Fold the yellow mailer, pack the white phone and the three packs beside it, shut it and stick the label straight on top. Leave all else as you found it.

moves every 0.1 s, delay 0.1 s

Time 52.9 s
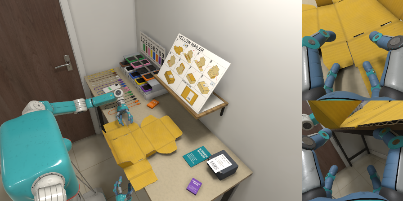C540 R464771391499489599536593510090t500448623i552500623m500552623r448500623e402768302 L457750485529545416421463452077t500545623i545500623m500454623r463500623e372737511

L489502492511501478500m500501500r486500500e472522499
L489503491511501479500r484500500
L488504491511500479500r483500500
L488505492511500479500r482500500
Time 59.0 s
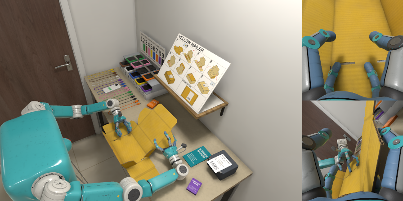C540 R517730437455479587487598517090t500448623i552500623m500552623r448500623e478729356 L459752463541553426455441433073t500545623i545500623m500458624r458500623e368745507

R484487491504495483500 Lm500481499r477500498
R484487489505496483500 L499509499m500481499r476500498
R483490489506497483500 Lm500480499
R482491488507498484500 Lm500481498
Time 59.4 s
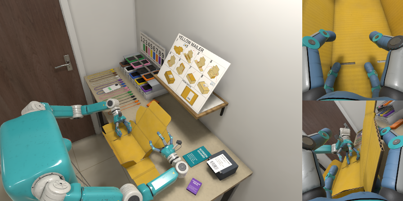C540 R510725432445485582510596524090t500448623i552500623m500552623r448500623e477733349 L459752463541553426455441433075t500545623i545500623m500456624r457500623e368745507

R480491488507498484500i499500500 Lm500481498r476500497
R484493491506499487500 Lm500481498
R497498499501499497500
R508501506496500506500 Lm500481498
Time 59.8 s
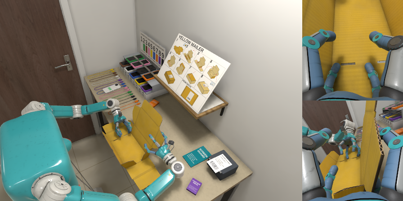C540 R503723428441490580529590533090t500448623i552500623m500552623r448500623e476736344 L459752463541553426455441433076t500545623i545500623m500455623r456500623e368745507

R513502509494500509500 Lr476500497
R512503507495500509500i499500500
R507501504497500505500
hold
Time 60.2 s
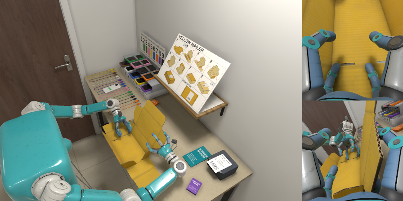C540 R507724431442489581518595526090t500448623i552500623m500552623r448500623e478732348 L459751463541553425455440433076t500545623i545500623m500455623r456500623e368745507

Lr476500498
R500499500500500500500 Lr475500498
L497507502
L492497510
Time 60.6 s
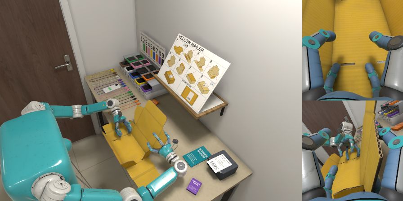C540 R508724431442489581518595525090t500448623i552500623m500552623r448500623e478732348 L459751463541553425455440433077t500545623i545500623m500455623r455500623e368745507

L486488521
L480487533m500489499r482500497e483496513
L477489540m500497500r492500498
L477491543500501498500m500511501r514500501
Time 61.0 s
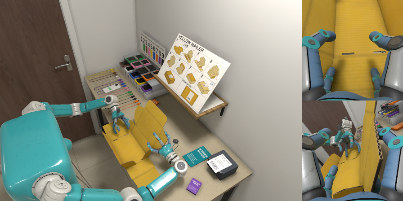C540 R508724431442489581517595525090t500448623i552500623m500552623r448500623e478732348 L453748474540553426456440433093t500545623i545500623m500438622r433500622e362743512

Ri501500500 L482491540499504496500m500515501r520500502
R499499500i501500500 L495491528498511491500m500514501r519500501
Ri501500500 L508492517498516487500m500509500
Ri499500500 L517496509498518486500
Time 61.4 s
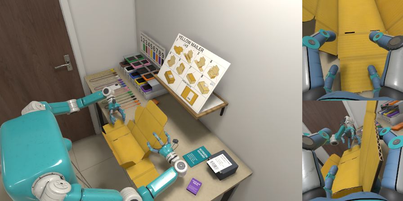C540 R508724431442489581518595525090t500448623i553500623m500552623r448500623e478732348 L449744488537548420443443440079t500545623i545500623m500452623r451500623e363739515

Ri499500500 L520501503498515488500
L522509493498509492500
L523513484r501500500
L520508478
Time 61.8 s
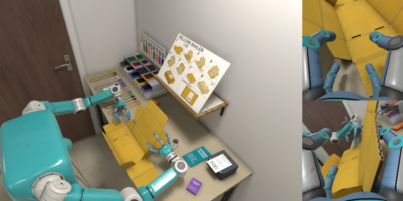C540 R508724431442489581518595525090t500448623i552500623m500552623r448500623e478732348 L457747487528540413426451454076t500545623i545500623m500455623r454500623e375736510

L517503475
L515501474
L513502476
L507508481
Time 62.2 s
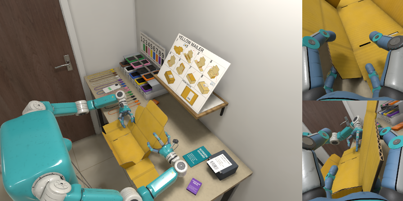C540 R508724431442489581518595525090t500448623i552500623m500552623r448500623e478732348 L465749477528541413426451454077t500545623i545500623m500455623r455500623e380736506

L502511487
L499509493
Lr494500501
Lr491500501
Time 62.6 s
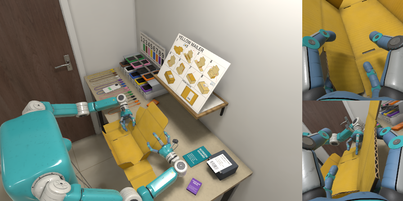C540 R508724431442489581518595525090t500448623i552500623m500552623r448500623e478732348 L466751473528541413426451453076t500545623i545500623m500455623r462500622e380737504

Lr489500501
R500499501 L499505499r488500501
R500499504500499500500 L499505501499499499500r486500501 B499500496
R500499506 L499505503r485500501 B498500491
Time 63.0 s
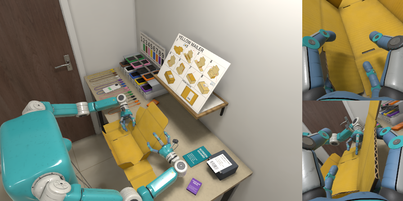C540 R508724432442489581517595526090t500448623i552500623m500552623r448500623e478732349 L466751473527542413426451453077t500545623i545500623m500455623r462500623e380737504

R501498507500499500500 L499505504r484500500 B497500485
R502499507500499500500 L499506504500498499500r484500499 B496500481
R502500508500499500500 L500506504r485500499 B496499480
R501500510500498500500 L498507504499498498500r486500499 B496498483
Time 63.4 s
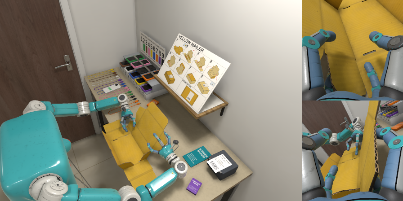C540 R508724429444489582518595525090t500448623i552500623m500552623r448500623e475728348 L467750471525543413426451454077t500545623i545500623m500455623r457500623e383736505

R501499511500498500500 L497508505498497498500 B497497487
R499498510500498500500 L496508505 B498497492
R498499509500498500500 L495508503499498498500
R498499509500498500500 L494507503499498498500r486500499
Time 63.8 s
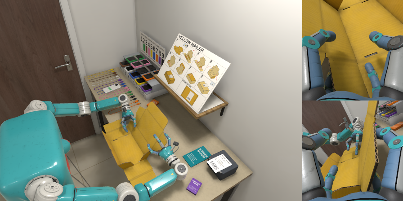C540 R508724428444489582518595525090t500448623i552500623m500552623r448500623e474724352 L468750471525542413426451455077t500545623i545500623m500455623r457500623e383737506

R498499507 L494507504499498499500
R498499504500499500500 L495506503r483500499
R499498503 L495506503499499500500r481500499
R499498503 Lr480500498
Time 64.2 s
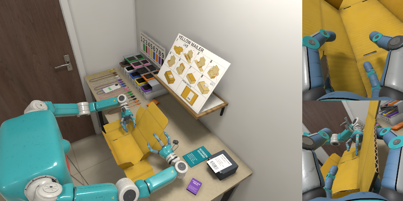C540 R508724431443488581517595526090t500448623i552500623m500552623r448500623e474721356 L467751471527542413426451454077t500545623i545500623m500455623r460500624e381739506

Lr478500498
Lr477500498
Lr476500497
L499499500500500500500r475500497 B500500500
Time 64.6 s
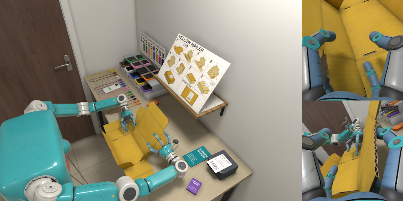C540 R508724431443489581517595526090t500448623i552500623m500552623r448500623e474720356 L467751472527541413426451454077t500545623i545500623m500455623r461500624e381739506

L501501499500502500500r474500497
L502506498500505500500
R507501486501505503500 L502509499500504500500
R519506467503511507500 L501509499500502499500r481500497
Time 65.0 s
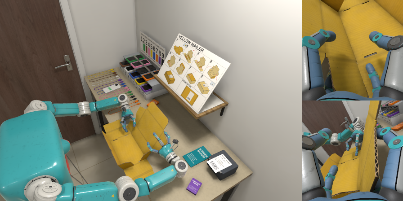C540 R508724431443488581517595526090t500448623i552500623m500552623r448500623e474723353 L467750471523541412424451457077t500545623i545500623m500455623r453500623e384736505

R526509454503515510500 L501509499
R526508454504516510500 Lr482500497
R512506458503514507500 L500509500501500496500r483500498
R495503463501511503500 L498508499503500493500
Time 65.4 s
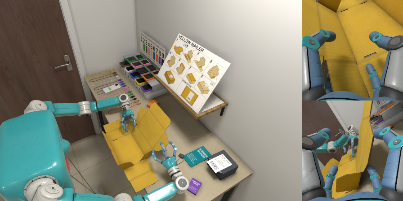C540 R518727413464478591510596527090t500448623i552500623m500552623r448500623e469737333 L467750471522541412424450458077t500545623i545500623m500455623r453500623e384736505

R479501465499509499500 L497508498504500491500r483500499
R468499465499508497500 L496508498504500489500r483500499
R462498465498507496500 L496508497505500488500r483500499
R460499465498507495500 L496507497505500488500r483500499
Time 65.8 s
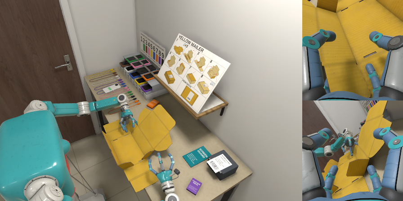C540 R508728397477480595515596524090t500448623i552500623m500552623r448500623e455749310 L466749470527545415419462455078t500545623i545500623m500454623r455500623e380739507

R459502467498507495500 L496507497505500488500m500502501r483500499
R458508471499507495500 L496507496505501488500
R459515477499506495500 L496508496504501488500m500503500r483500499
R459523481498506496500 L497508496503500489500m500504500
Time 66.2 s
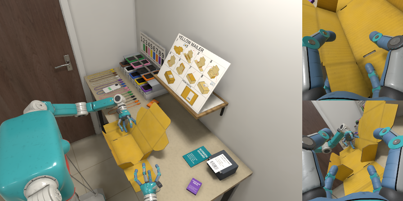C540 R491730384487484598525595519090t500448623i552500623m500552623r448500623e436755292 L464749469533548419415478452079t500545623i545500623m500453624r455500623e376741508

R458527484498506496500 L497508496503500489500
R458528485498506496500 L497508496503501490500m500505500
R459528485498506496500 L497508496503501490500
R459529485498506496500 L497508496503501490500
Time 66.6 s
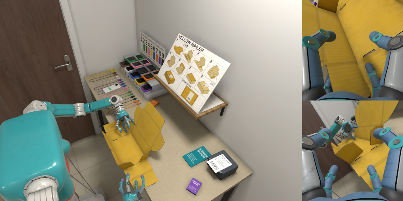C540 R473742376496488599532594513090t500448623i552500623m500552623r448500623e412758284 L463749469539549422413492451078t500545623i545500623m500453624r455500624e372744509

R464530487499505497500 L496508495504501488500m500505499
R475531492499503498500 L494509494505501485500
R487533496499501499500 L493509494506501483500m500505499
R496534499 L493510493507501482500m500505499
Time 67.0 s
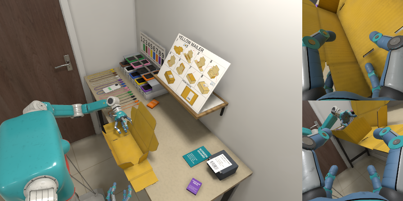C540 R459755372502489599537592509090t500448623i552500623m500552623r448500623e394760285 L461749468548548427413513452077t500545623i545500623m500454623r456500624e366747509

R502532501500500500500 L494510493506501485500
R506529503 L497509495502501491500
R510523505 L499509496499501496500
R514514507
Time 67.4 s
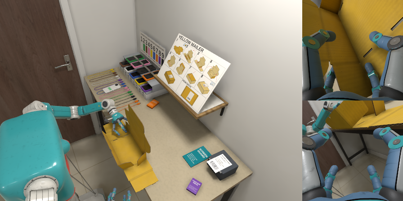C540 R460769372502489599537592509090t500448623i552500623m500552623r448500623e395763290 L459749467556546431417532454076t500545623i545500623m500455623r456500624e361750509

R517506509
R519501510
R517500508
R510500504 Lr481500498
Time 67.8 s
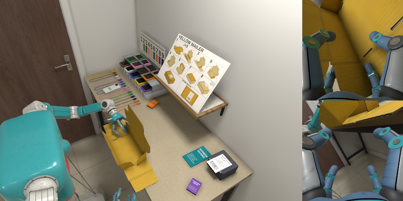C540 R467771376502489599537592509090t500448623i552500623m500552623r448500623e402765293 L459749467557546432418533454076t500545623i545500623m500455623r456500624e361750509

R503499501 Lm500505500
hold
hold
R498490502 L502508498496501504500
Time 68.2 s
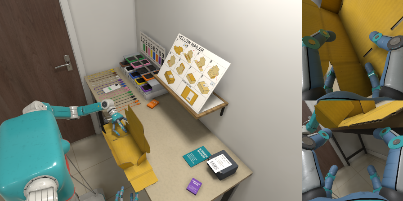C540 R468771377502489599537592509090t500448623i552500623m500552623r448500623e402765293 L459749467557546432418533454077t500545623i545500623m500455623r456500624e361750509

R496479504 L504507499494501507500
R497471504499498499500 L503507499494501506500r480500498
R499468503498497498500 Lm500504500
R500469503498496495500 L501509498
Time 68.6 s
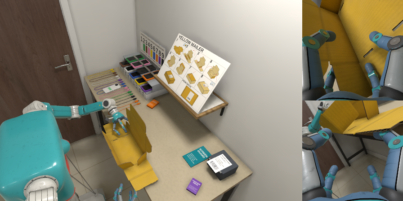C540 R467762378500491600538592509090t500448623i552500623m500552623r448500623e404763289 L460749467554547430416525452076t500545623i545500623m500455623r455500624e363749509

R499474504499496492500 Lr481500497e500507492
R500480507499496488500
R500484509499495484500i501500500
R500487509499495483500
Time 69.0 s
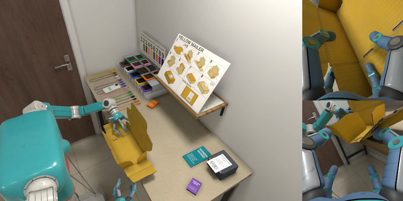C540 R467752380494494600550586509090t500448623i551500623m500552623r448500623e410761288 L460749467554547430416525452078t500545623i545500623m500453623r456500623e363749508

R499487510499495483500
R497485513499494486500 Lm500508500r480500498
R494483517497492489500
R491482521496491493500 Lm500508499
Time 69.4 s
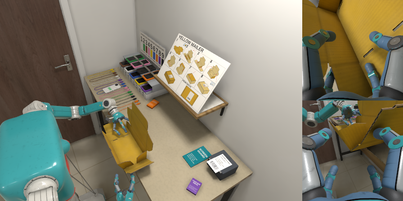C540 R465747385484498599567573513090t500448623i552500623m500552623r448500623e418761290 L460749467554547430416525452078t500545623i545500623m500453623r456500623e363749508

R489482524495491496500
R488485525493492497500 Lm500508499
R488489523492494496500 Lr480500498
R490493518489496494500
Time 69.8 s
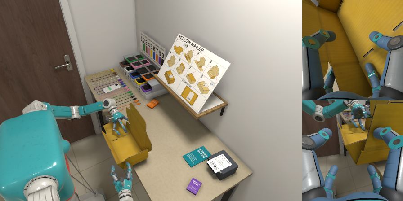C540 R460740394472508596571569515090t500448623i552500623m500552623r448500623e430757292 L460749467554547430416525452076t500545623i545500623m500455623r455500623e363749508

R493495514486499493500
R496496510485500492500 Lm500506500
R497497508485501491500i500500501
R498498506485502491500
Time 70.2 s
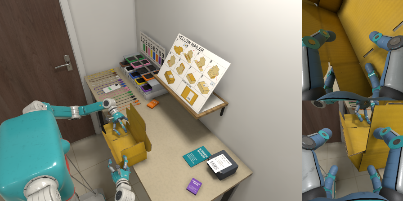C540 R457739400473530591578563503090t500448623i552500623m500552623r448500623e443748291 L460749467554547430416525452076t500545623i545500623m500456623r455500623e363749508

R498498505485503491500
R497500505489506491500
R497502505494509491500 Lm500505500
R497503505498512490500
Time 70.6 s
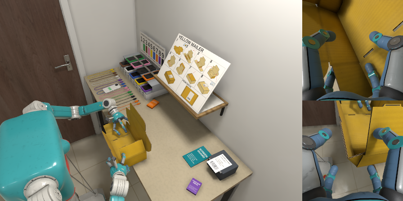C540 R456740401485549586585551486090t500448623i552500624m500552623r448500623e449742291 L460749467554547430416525452076t500545623i545500623m500456623r455500623e363749508

R497503505500513491500i499500500
R498501504500508494500
R499500502500503498500
hold
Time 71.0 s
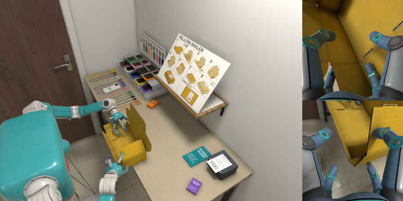C540 R456740403503550586587541473090t500448623i553500624m500552623r448500623e447745292 L460749467554547430416525452076t500545623i545500623m500456623r455500623e363749508

Ri499500500 Lm500504500
R501500502t500504500i496500500m500496500r505500500
R505500504499499500500t500505500 L500509498498501499500
R509499507498499499500i495500500m500496500r505500500
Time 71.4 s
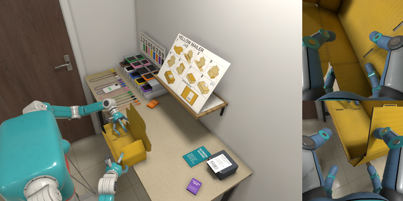C540 R456740403503550587587541473087t500450623i551500623m500551623r450500623e448745292 L460749467554547430416525452076t500545623i545500623m500456623r455500623e363749508

R511499508498500499500i495500500m500496500r504500500 L500509498499501499500
R511499508498500500500t500501500m500496500
R511499508498500500500t500501500i497500500 L500509498498501499500
R511499508497500499500i495500500m500496500r505500500 L500509498498501499500m500505499
